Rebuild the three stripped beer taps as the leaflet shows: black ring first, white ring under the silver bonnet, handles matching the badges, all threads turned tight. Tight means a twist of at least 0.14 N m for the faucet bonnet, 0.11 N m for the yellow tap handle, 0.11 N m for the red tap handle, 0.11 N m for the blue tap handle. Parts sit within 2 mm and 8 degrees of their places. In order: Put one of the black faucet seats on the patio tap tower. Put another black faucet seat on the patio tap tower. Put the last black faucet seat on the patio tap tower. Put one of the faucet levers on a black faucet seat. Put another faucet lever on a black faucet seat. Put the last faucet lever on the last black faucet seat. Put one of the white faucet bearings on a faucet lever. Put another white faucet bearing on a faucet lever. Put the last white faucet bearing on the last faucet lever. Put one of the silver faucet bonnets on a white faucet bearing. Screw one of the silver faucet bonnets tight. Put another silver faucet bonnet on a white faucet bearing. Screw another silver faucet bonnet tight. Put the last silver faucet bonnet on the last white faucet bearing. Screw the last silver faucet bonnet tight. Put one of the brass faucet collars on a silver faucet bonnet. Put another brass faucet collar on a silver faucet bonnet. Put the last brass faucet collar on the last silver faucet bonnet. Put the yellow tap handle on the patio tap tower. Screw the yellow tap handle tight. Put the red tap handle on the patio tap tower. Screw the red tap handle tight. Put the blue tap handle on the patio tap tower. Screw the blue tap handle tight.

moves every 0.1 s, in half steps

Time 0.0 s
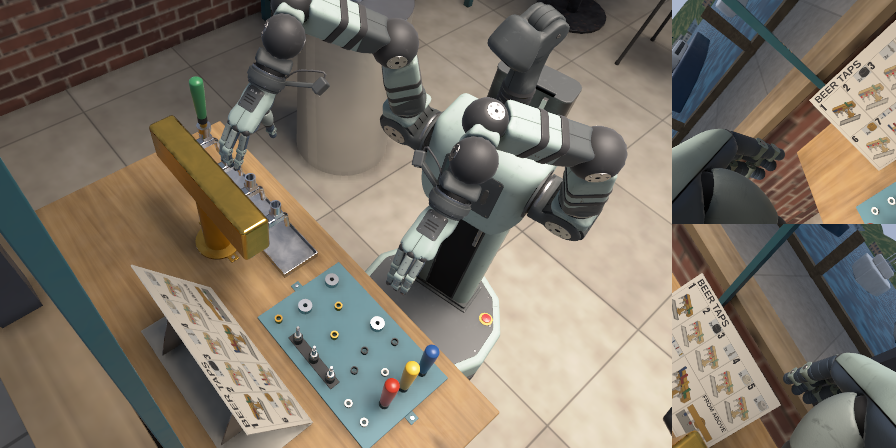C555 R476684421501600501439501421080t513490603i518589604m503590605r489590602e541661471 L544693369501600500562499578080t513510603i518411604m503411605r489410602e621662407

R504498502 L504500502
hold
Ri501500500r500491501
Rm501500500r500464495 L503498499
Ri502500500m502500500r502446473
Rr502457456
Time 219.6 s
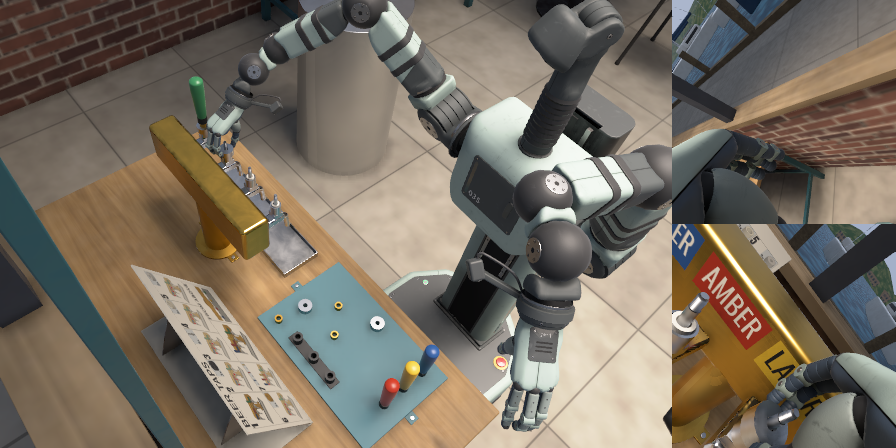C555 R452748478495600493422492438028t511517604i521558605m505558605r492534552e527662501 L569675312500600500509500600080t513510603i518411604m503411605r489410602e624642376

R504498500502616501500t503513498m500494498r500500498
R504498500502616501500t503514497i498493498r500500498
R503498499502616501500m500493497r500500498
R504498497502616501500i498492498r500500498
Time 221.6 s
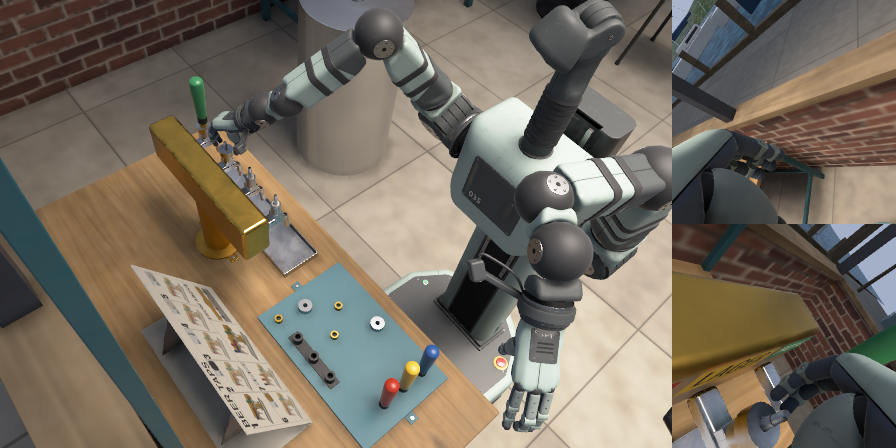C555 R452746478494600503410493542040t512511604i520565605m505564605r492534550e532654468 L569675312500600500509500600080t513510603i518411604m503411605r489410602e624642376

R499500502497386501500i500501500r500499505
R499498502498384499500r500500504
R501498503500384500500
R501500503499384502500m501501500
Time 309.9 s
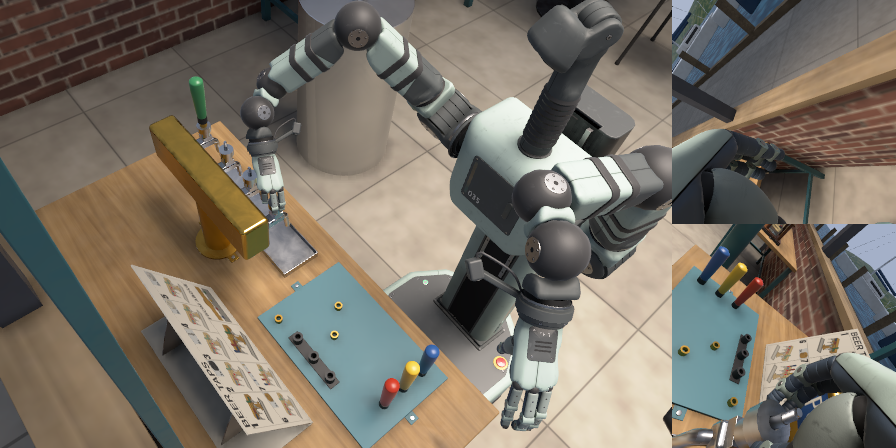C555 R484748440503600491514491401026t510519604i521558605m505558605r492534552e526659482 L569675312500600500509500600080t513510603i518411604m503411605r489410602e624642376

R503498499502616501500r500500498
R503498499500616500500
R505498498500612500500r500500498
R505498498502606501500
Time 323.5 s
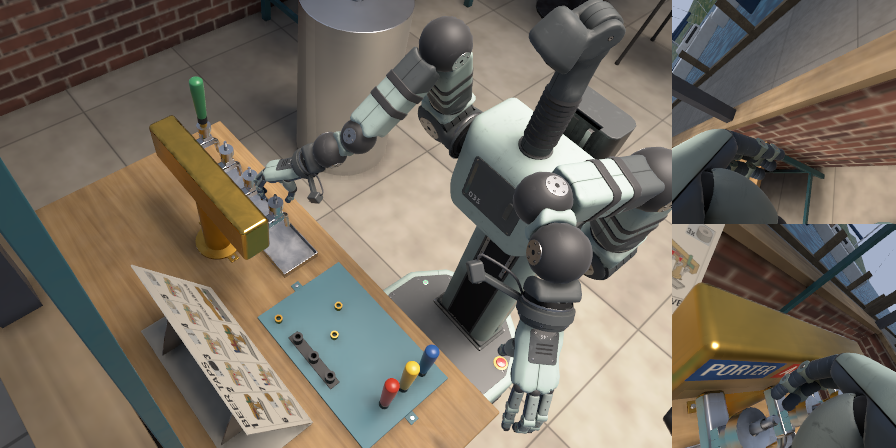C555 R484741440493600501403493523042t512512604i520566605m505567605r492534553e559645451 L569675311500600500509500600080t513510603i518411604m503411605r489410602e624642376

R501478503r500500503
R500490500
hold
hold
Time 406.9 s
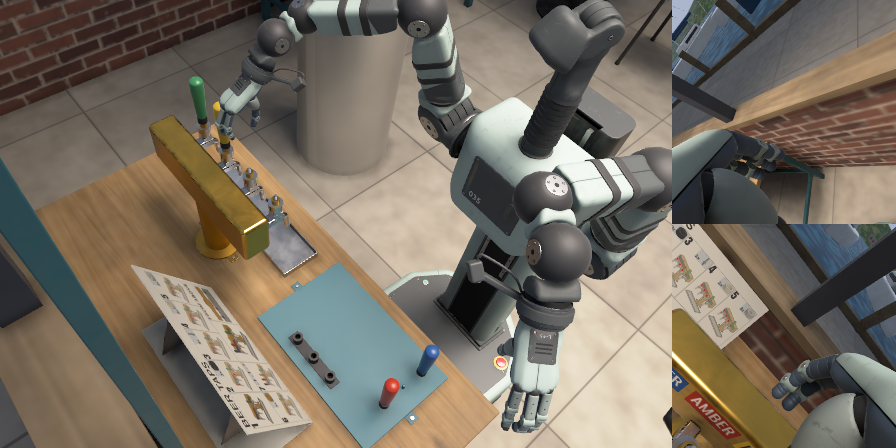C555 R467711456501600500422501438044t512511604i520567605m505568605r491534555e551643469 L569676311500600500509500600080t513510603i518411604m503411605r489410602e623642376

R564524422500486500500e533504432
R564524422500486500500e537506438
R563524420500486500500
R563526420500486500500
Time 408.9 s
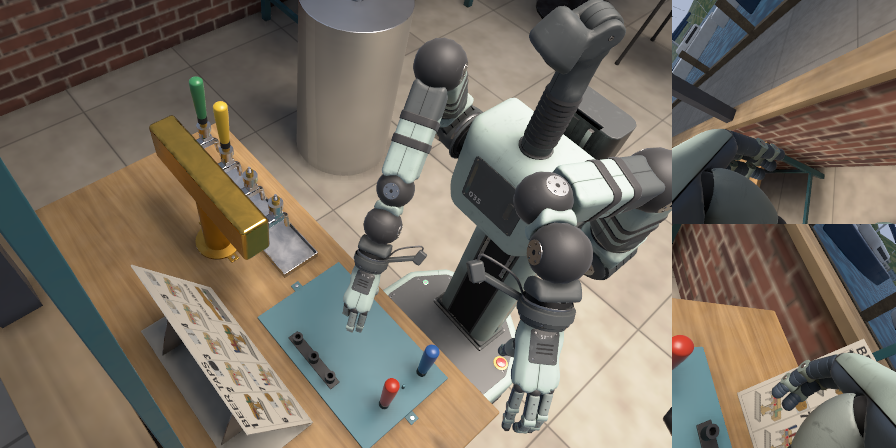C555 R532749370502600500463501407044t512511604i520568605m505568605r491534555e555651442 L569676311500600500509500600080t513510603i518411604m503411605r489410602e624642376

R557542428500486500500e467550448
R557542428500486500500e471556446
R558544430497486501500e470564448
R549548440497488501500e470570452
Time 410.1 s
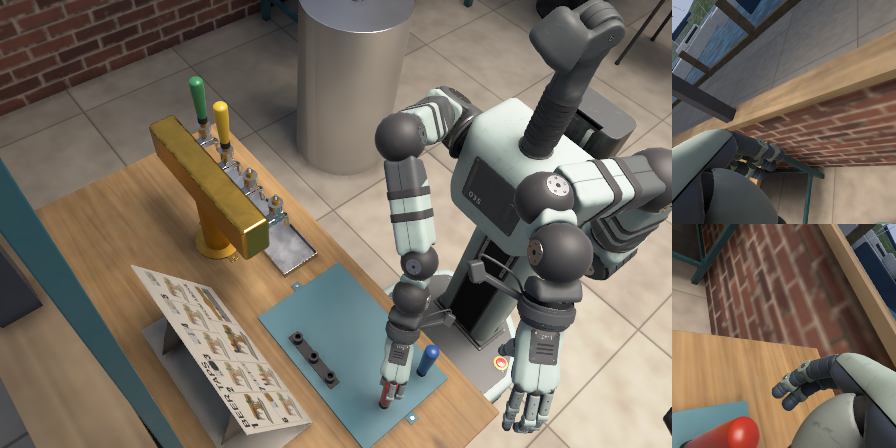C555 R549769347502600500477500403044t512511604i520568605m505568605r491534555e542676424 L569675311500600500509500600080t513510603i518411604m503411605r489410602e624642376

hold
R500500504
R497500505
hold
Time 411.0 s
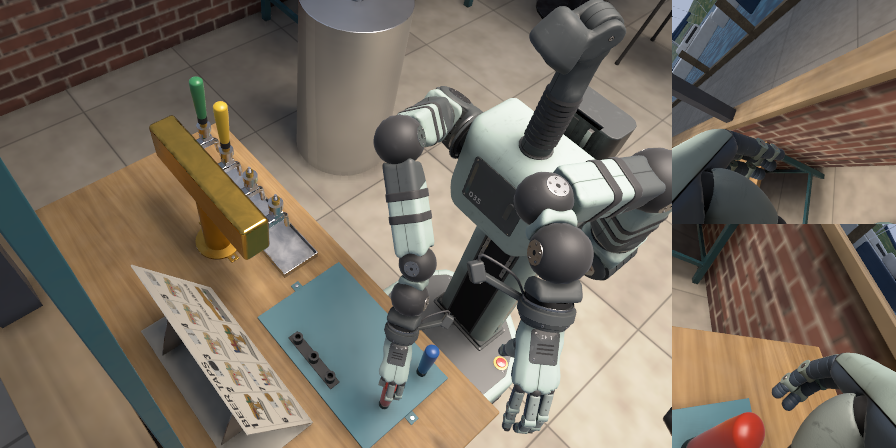C555 R548772347502600500477500403044t512511604i520568605m505568605r491534555e542678424 L569676311500600500509500600080t513510603i518411604m503411605r489410602e624642376

R500548504e477548489
R500540504e487536489
R500524504t500502500i500498500m500498500e495522491
R503512504t500506500i500495500m500495500
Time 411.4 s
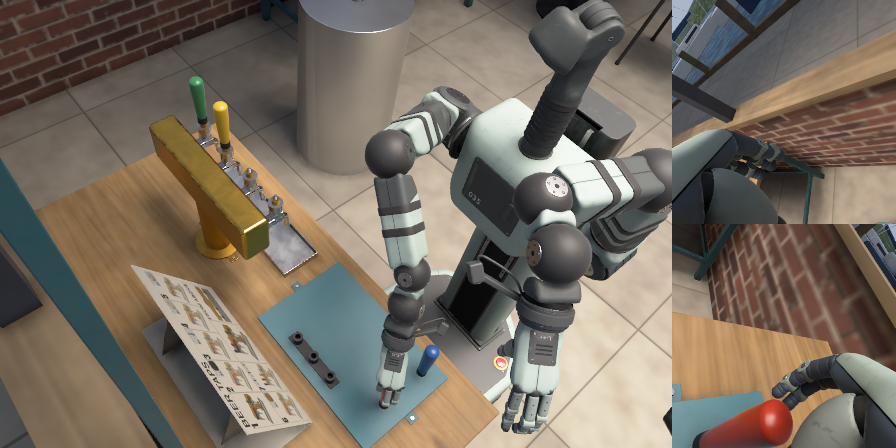C555 R548781347502600500477500403043t512511604i520567605m505567605r491534555e539685422 L569676311500600500509500600080t513510603i518411604m503411605r489410602e624642376

R501502503t500509500i500492500m500492500
Rt500511500i500490500m500490500
Rt500502500i500497500m500497500
Rt500504499i499499499m500499499r500500499
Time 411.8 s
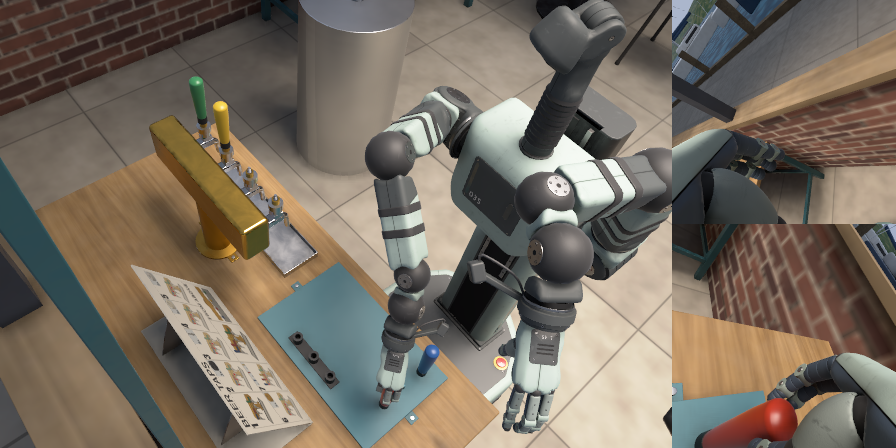C555 R548781347502600500477500403027t512519605i520559605m505559605r491534555e539685422 L569676311500600500509500600080t513510603i518411604m503411605r489410602e624642376

Rt501508498i499498499m500498499r500500497
Rt501510498i499496500m500496499
Ri500496500
Rt500509498i500494499m500494498r500500498
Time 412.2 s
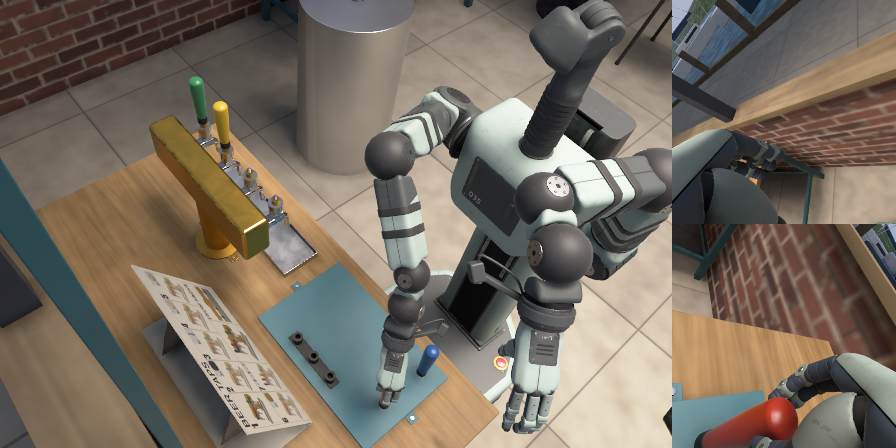C555 R548781347502600500477500403026t513521604i520559605m505559605r491534553e539685422 L569676311500600500509500600080t513510603i518411604m503411605r489410602e624642376

R501492503r500500498
R501484503i499494499r500500498
R501470503t501510498r500500498
R497456505
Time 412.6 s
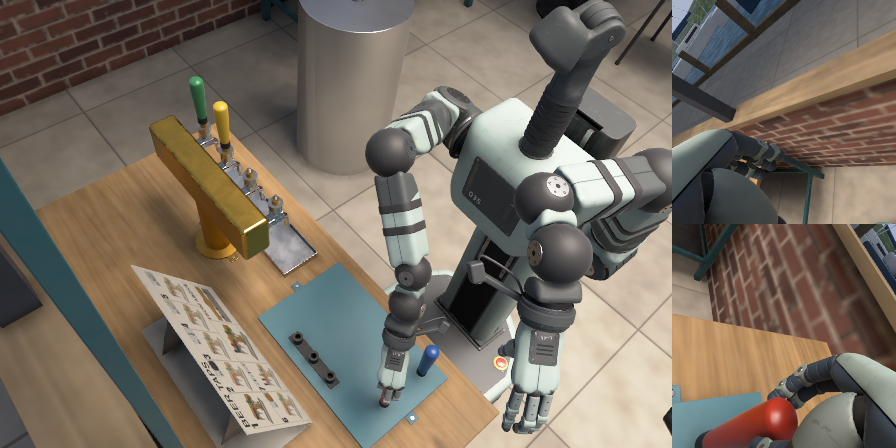C555 R548778347502600500477500403025t512521604i520559605m505559605r491534550e539683423 L569676311500600500509500600080t513510603i518411604m503411605r489410602e624642376

R489434517500498500500m500495499r500501498
R480420532500494500500
R464424551500490500500
R452438568500488500500r500501498
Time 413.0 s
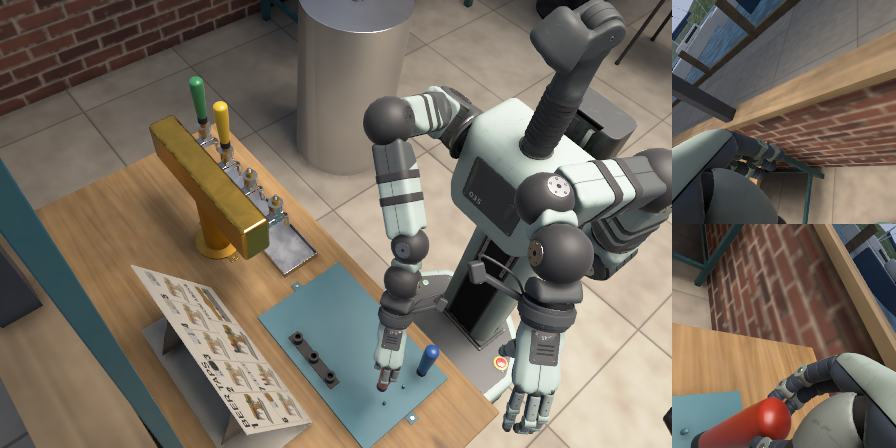C555 R544763354502600500481500402024t512521604i520559605m505557605r491535548e536671433 L569676311500600500509500600080t513510603i518411604m503411605r489410602e624642376

R445446576500486500500
R445448576500486500500e457470593
R445448576500486500500
R445448576500486500500
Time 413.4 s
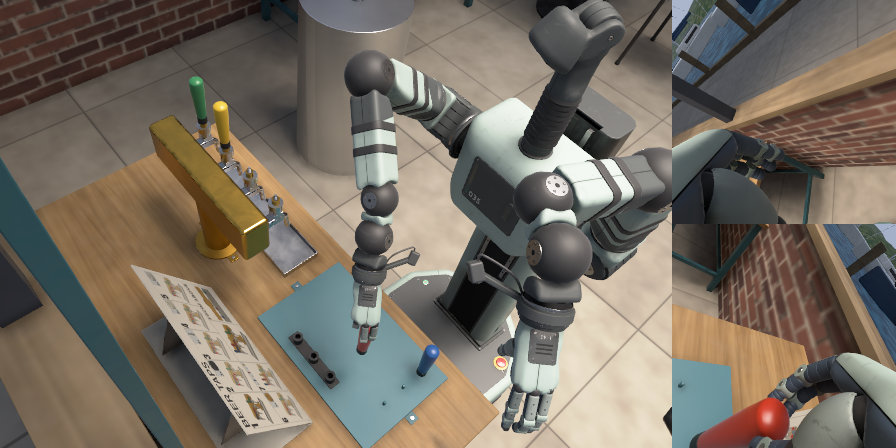C555 R532751370502600499492499400024t512521604i520559605m505557605r491536547e527663454 L569676311500600500509500600080t513510603i518411604m503411605r489410602e624642376

R445448576500486500500
R446448574500486500500
R446448574502486501500
R448448575502486501500
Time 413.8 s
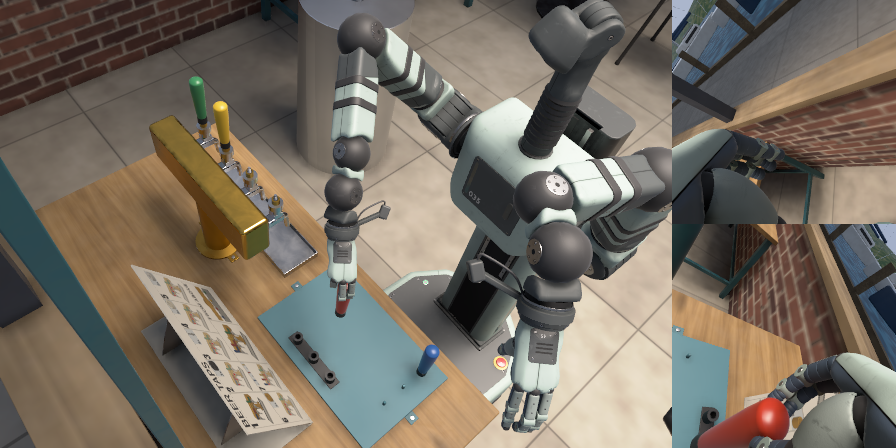C555 R520740387501600499503499400024t512521604i520559605m505557605r491536547e525660474 L569675311500600500509500600080t513510603i518411604m503411605r489410602e624642376

R448448575500486500500
R446448574500486500500
R446448574502486501500
R446448574502486501500
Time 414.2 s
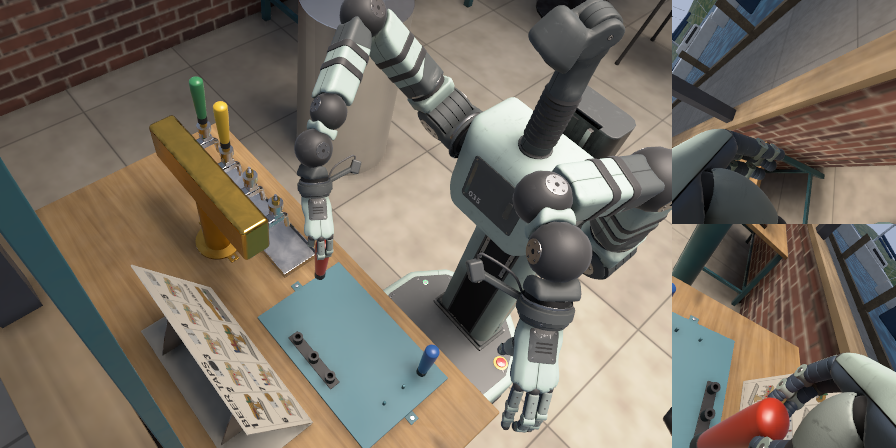C555 R509730401501600498513498401024t512521604i520559605m505557605r491536547e526659492 L569675312500600500509500600080t513510603i518411604m503411605r489410602e624642376

R447446572501486498500e508508548
R447446572501486498500
R446448574502486501500
R448448575502486501500
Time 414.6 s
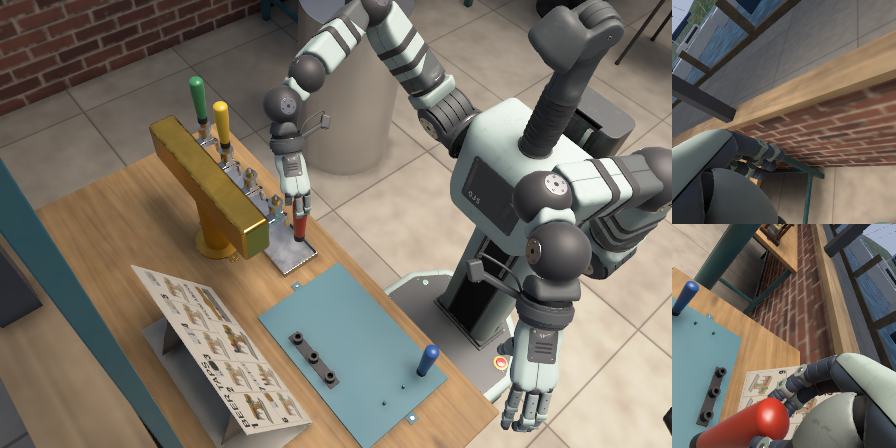C555 R496718420501600499525498403024t512521604i520559605m505557605r491536547e529660501 L569675312500600500509500600080t513510603i518411604m503411605r489410602e623642376

R449450573502486501500
R447452572502486501500
R445458576502486501500
R444464579500486500500
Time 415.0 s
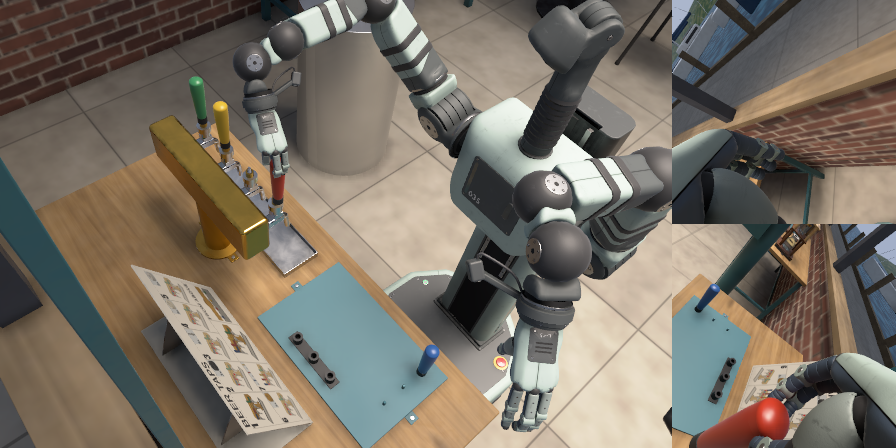C555 R483708437501600499535499407024t512521604i520559605m505557605r491536547e531659502 L569675312500600500509500600080t513510603i518411604m503411605r489410602e623642376

R443470581500486500500
R444480579502486501500
R449494573502488501500
R459508562500490500500
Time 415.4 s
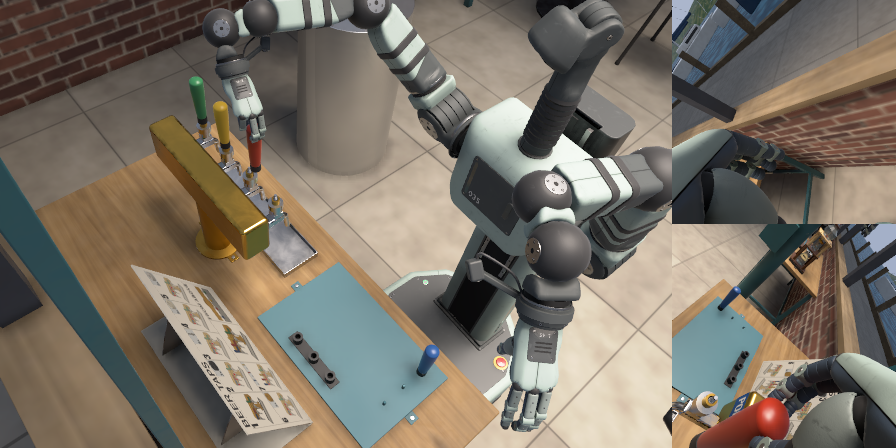C555 R471704454501600499545499411024t512521604i520559605m505557605r491536547e528661499 L569675312500600500509500600080t513510603i518411604m503411605r489410602e623642376

R475520537500494500500
R493524514
R504514502502498501500
R505502498i499493498m500498500
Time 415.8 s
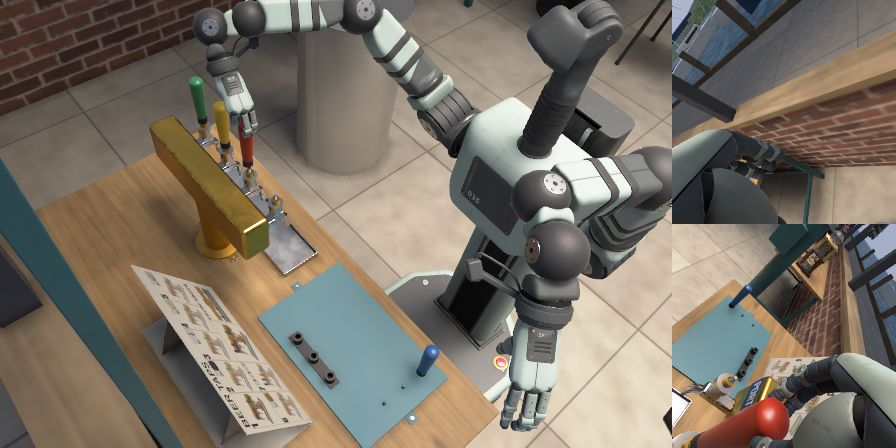C555 R467709460501600499548499412024t512521604i520559605m505557605r491536547e525663499 L569675312500600500509500600080t513510603i518411604m503411605r489410602e624642376

hold
hold
hold
hold
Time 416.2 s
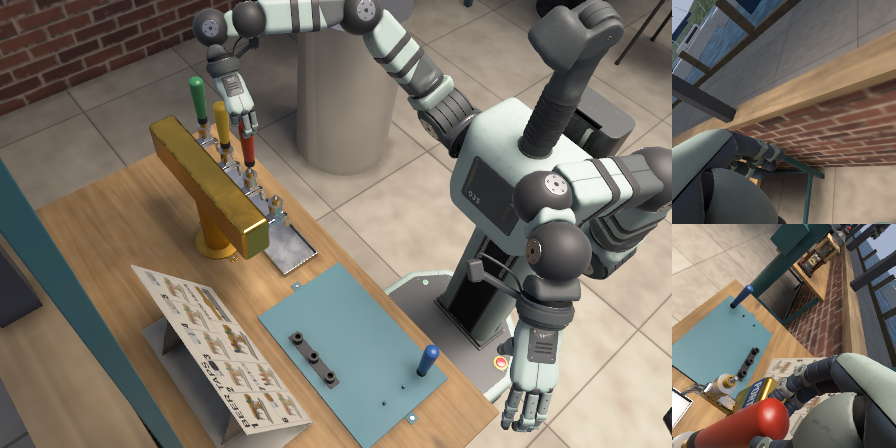C555 R467709460501600500548499412024t512521604i520559605m505557605r491536547e525664499 L569675312500600500509500600080t513510603i518411604m503411605r489410602e623642376

R505498498
R508498497
hold
hold
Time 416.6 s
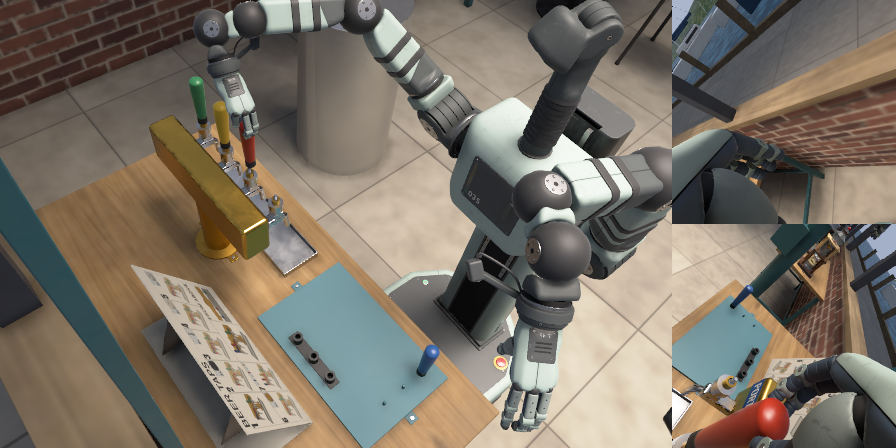C555 R467709459501600500548499412024t512521604i520559605m505557605r491536547e525663499 L569675312500600500509500600080t513510603i518411604m503411605r489410602e623642376

hold
R502504496
R500512491
R500518491
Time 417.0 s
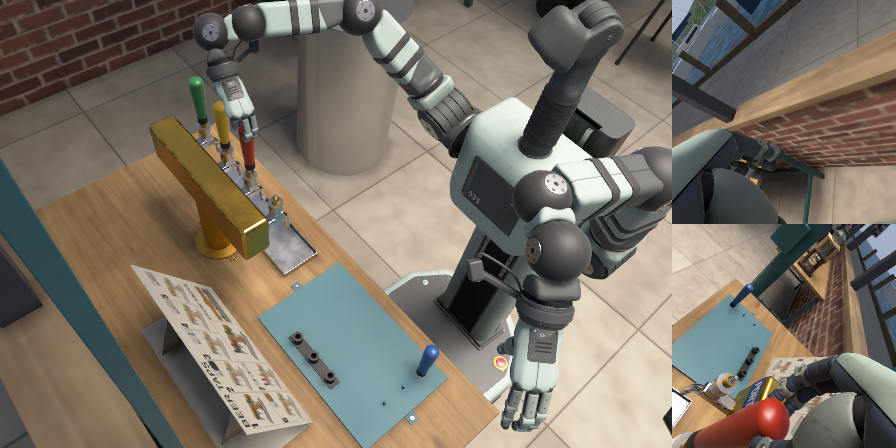C555 R467711458501600500548499412024t512521604i520559605m505557605r491536547e524664498 L569675312500600500509500600080t513510603i518411604m503411605r489410602e623642376

R501518494
R503516499
R504514502
R505510507
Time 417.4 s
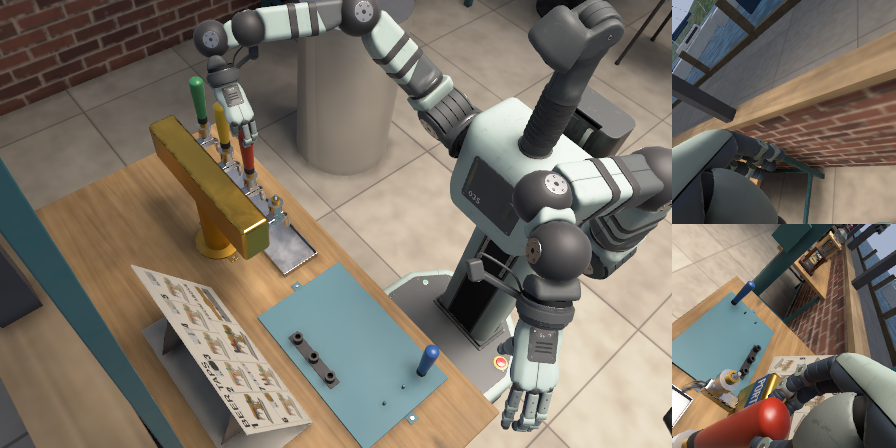C555 R467714458500600500548499412024t512521604i520559605m505557605r491536547e524665499 L569675312500600500509500600080t513510603i518411604m503411605r489410602e623642376

R505510509
R503510508
hold
hold
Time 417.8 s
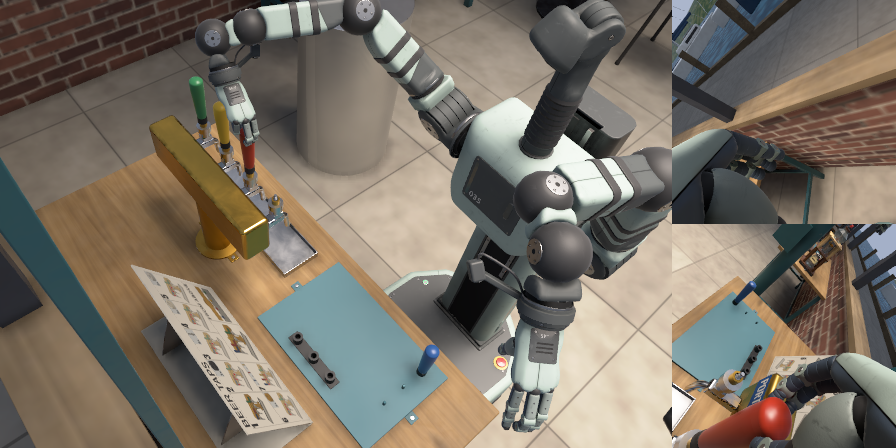C555 R467714459500600499548499412024t512521604i520559605m505557605r491536547e524664500 L569675312500600500509500600080t513510603i518411604m503411605r489410602e623642376

hold
R499508502500528500500
R499508502500552500500
R503508504501552498500
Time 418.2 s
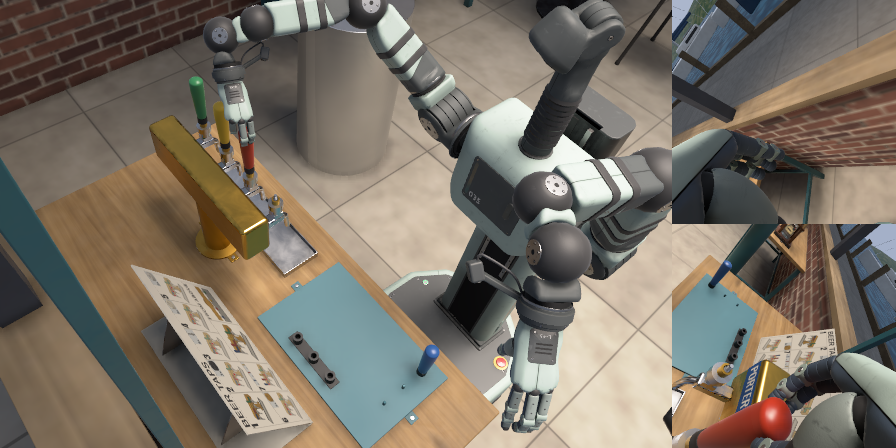C555 R467714459500600499526499403024t511521604i520559605m505557605r491536547e527663504 L569675312500600500509500600080t513510603i518411604m503411605r489410602e623642376

R503508504501544498500
R501508503500540500500
R499508502500538500500e512504530
R501506503501536498500e508508529
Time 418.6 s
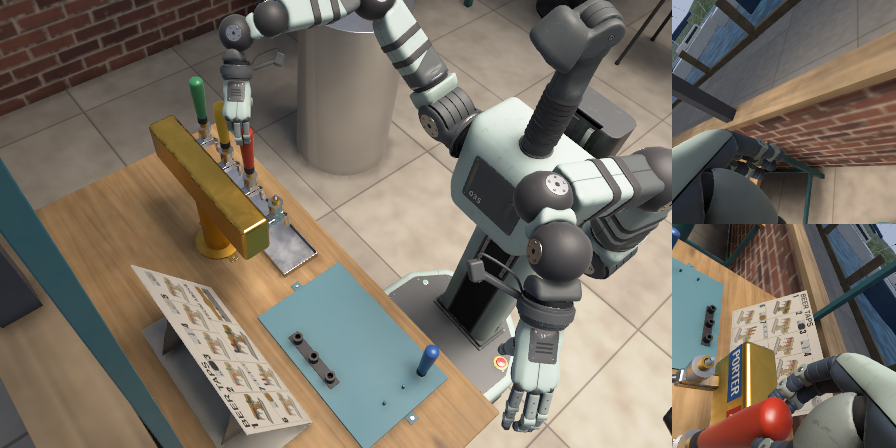C555 R467714459501600499497499400024t511521604i520559605m505558605r491536547e531663510 L569675312500600500509500600080t513510603i518411604m503411605r489410602e623642376

R502508501500536500500e502520532
R502508501500546500500e488546543
R503508504501562498500e481564549
R504508506501570498500e483560543
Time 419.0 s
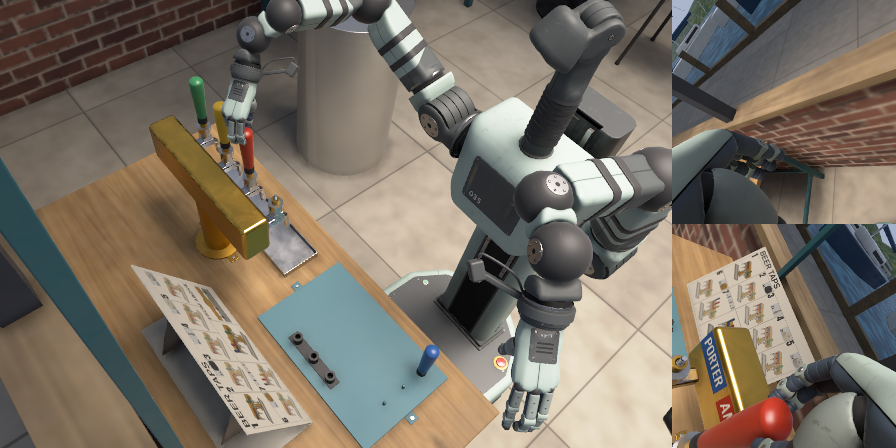C555 R467714459501600498459498409024t511521604i520559605m505558605r491536547e530671519 L569675312500600500509500600080t513510603i518411604m503411605r489410602e623642376

R504508506501582498500e490544529
R505508504503600499500t504509498m500497499e497516510
R505506504503612499500e502480483
R504506502501616498500
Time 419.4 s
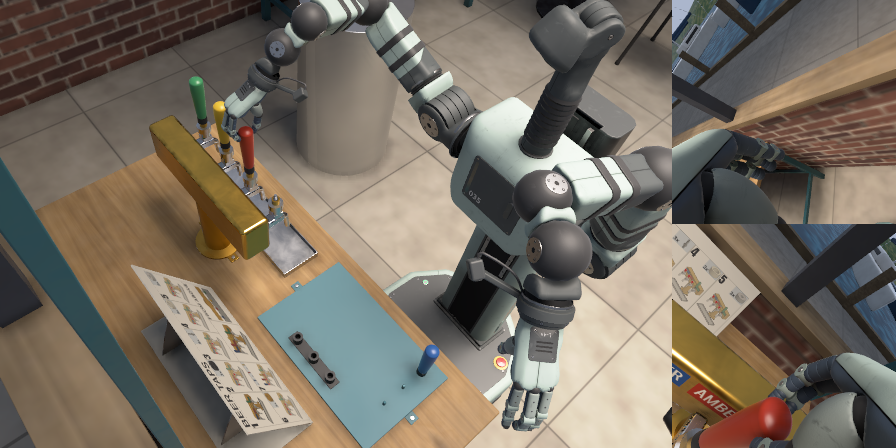C555 R467714459502600498408501461024t512521604i520559605m505557605r491536547e530674521 L569675312500600500509500600080t513510603i518411604m503411605r489410602e623642376

R504508500500618500500e507420417
R504508500502618501500e525396376
R506508501503618499500e536398339
R505508503501618498500e536426315
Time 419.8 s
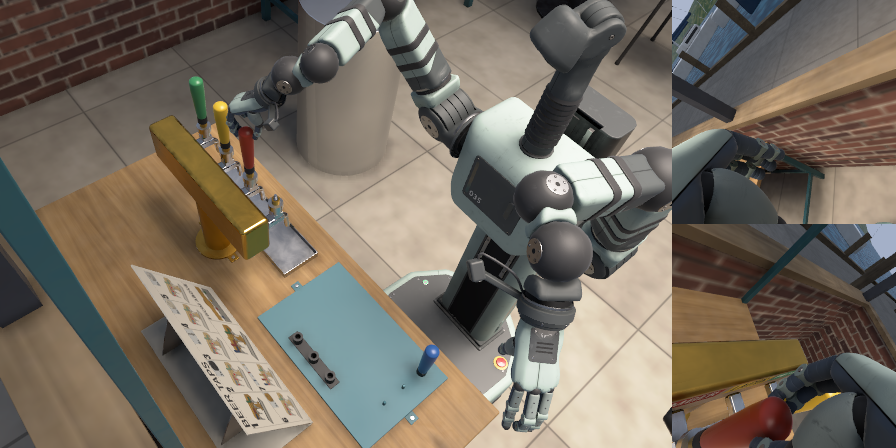C555 R468715459502600498411503546024t512521604i520559605m505557605r491536547e535653496 L569675312500600500509500600080t513510603i518411604m503411605r489410602e623642376

R504508502502608501500t501505499i500496499m500499499e527466322
R502508501502588501500t500501500i500499500m500499500e514498351
R500506500500560500500t500499500i500501500m500501500e503514397
R497502501500530500500
